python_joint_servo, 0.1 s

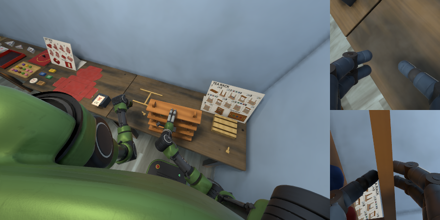R joints -63 -7 107 -48 -73 63, 465 93 1068, 100 5 8, -8 0 100, 15, tips 0 -17 145, 12 15 147, -12 16 146. L joints 37 3 94 17 -75 84, 463 537 892, 6 54 -84, 66 -65 -38, 36, tips 0 27 145, 12 -26 146, -12 -26 146. Torso joints 730. Base. Camera 96 24 1720, 48 17 -86, 33 -94 0
right.servo_j([-1.094, -0.114, 1.868, -0.831, -1.267, 1.097])
right.gripper.move(0.015)
right.move_thumb(0.000, -0.017, 0.145)
right.move_index(0.012, 0.015, 0.147)
right.move_middle(-0.012, 0.016, 0.146)
left.servo_j([0.639, 0.052, 1.648, 0.294, -1.312, 1.468])
left.gripper.move(0.036)
left.move_thumb(0.000, 0.027, 0.145)
left.move_index(0.012, -0.026, 0.146)
left.move_middle(-0.012, -0.026, 0.146)
torso.move(0.730)
base.move(0.000, 0.000, 0.000)

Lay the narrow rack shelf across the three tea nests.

right.gripper.move(0.035)
right.move_thumb(0.000, -0.027, 0.145)
right.move_index(0.012, 0.025, 0.147)
right.move_middle(-0.012, 0.025, 0.146)
left.gripper.move(0.035)
